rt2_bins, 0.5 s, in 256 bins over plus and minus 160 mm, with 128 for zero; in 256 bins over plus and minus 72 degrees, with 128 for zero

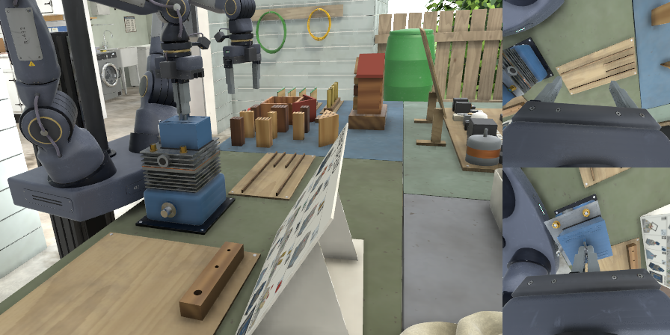R 325 -35 271, 0 0 -100, 99 -11 0, 5. L 326 263 274, 0 0 -100, 30 96 0, 92. Base. Camera 926 -806 462, -45 82 -34, 88 47 -5

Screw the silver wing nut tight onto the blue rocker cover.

0 128 128 128 128 128 128 210 128 128 128 128 128 128 41 128 128 128
